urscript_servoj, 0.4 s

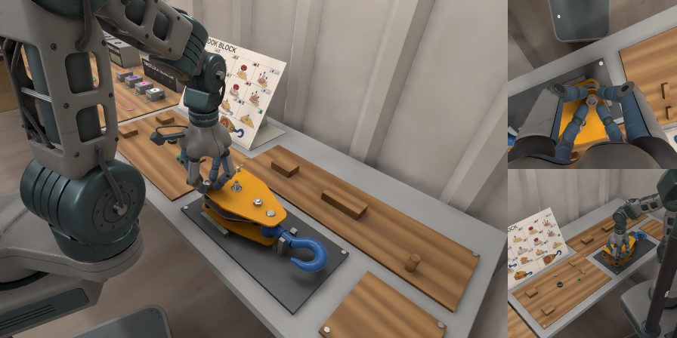R joints 36 -71 0 133 0 46 -5, 413 62 93, 0 1 -100, 75 66 1, 29, tips 0 -24 158, 24 0 157, 0 24 158, -24 0 157. Torso joints 579. Base. Camera 252 -461 540, 38 70 -60, 90 -44 5
servoj([0.6218, -1.2442, -0.0017, 2.3299, -0.0048, 0.8087, -0.0897])
rq_move(209)
set_thumb([0.000, -0.024, 0.158])
set_index([0.024, 0.000, 0.157])
set_middle([0.000, 0.024, 0.158])
set_ring([-0.024, 0.000, 0.157])
set_torso([0.579])
set_base([0.000, 0.000, 0.0000])

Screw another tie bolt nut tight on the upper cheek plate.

servoj([0.6648, -1.2880, 0.0233, 2.3008, -0.0103, 0.8173, -1.0358])
set_middle([0.000, 0.024, 0.157])
set_base([0.000, 0.000, -0.0004])
